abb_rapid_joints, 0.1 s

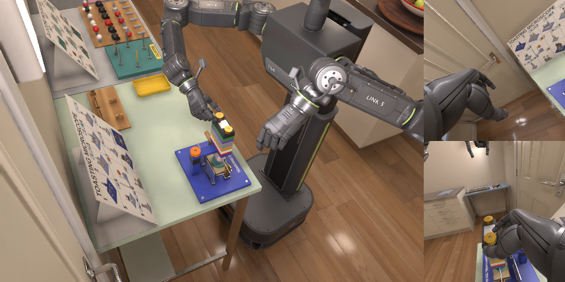R joints 90 45 -95 108 135 -42 5, 411 4 244, -61 46 -65, 60 80 0, 21, tips 13 16 104, 13 63 105, 5 36 62, -8 33 54, -18 33 49. L joints 143 66 -111 112 95 -81 43, 471 279 420, 0 0 -100, -100 4 0, 33, tips 13 -8 105, 12 -70 105, 5 -37 62, -9 -34 56, -18 -32 50. Torso joints 739. Base. Camera 926 606 1046, -41 -50 -76, -81 58 6
T_ROB_R: MoveAbsJ [89.7,44.8,-94.9,108.2,135.2,-41.9,4.6], vmax, fine, tool0;
T_ROB_R: g_MoveTo 21.1;
T_ROB_R: Set_thumb [12.8,16.0,104.4];
T_ROB_R: Set_index [12.9,63.0,105.0];
T_ROB_R: Set_middle [5.3,36.3,61.8];
T_ROB_R: Set_ring [-8.1,33.3,54.0];
T_ROB_R: Set_little [-18.0,32.9,49.4];
T_ROB_L: MoveAbsJ [143.5,65.7,-111.4,112.1,94.9,-80.6,42.9], vmax, fine, tool0;
T_ROB_L: g_MoveTo 32.9;
T_ROB_L: Set_thumb [13.0,-7.9,104.5];
T_ROB_L: Set_index [12.4,-70.2,105.3];
T_ROB_L: Set_middle [5.5,-36.7,62.1];
T_ROB_L: Set_ring [-8.6,-33.7,55.7];
T_ROB_L: Set_little [-18.2,-32.5,49.9];
Set_torso [739.2];
Set_base [0.0,0.0,0.0];

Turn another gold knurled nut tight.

T_ROB_R: MoveAbsJ [86.5,38.7,-90.5,98.6,140.1,-55.8,-6.4], vmax, fine, tool0;
T_ROB_R: g_MoveTo 21.7;
T_ROB_R: Set_thumb [12.8,15.7,104.6];
T_ROB_R: Set_index [12.2,63.7,105.1];
T_ROB_R: Set_middle [5.3,36.3,61.9];
T_ROB_R: Set_ring [-8.1,33.3,55.2];
T_ROB_R: Set_little [-17.8,32.9,49.8];
T_ROB_L: g_MoveTo 32.7;
T_ROB_L: Set_thumb [12.9,-8.3,104.5];
T_ROB_L: Set_index [12.4,-70.3,105.3];
T_ROB_L: Set_middle [5.5,-36.7,62.2];
T_ROB_L: Set_ring [-8.6,-33.7,55.9];
T_ROB_L: Set_little [-17.4,-32.3,49.3];
Set_base [0.0,-0.1,0.0];
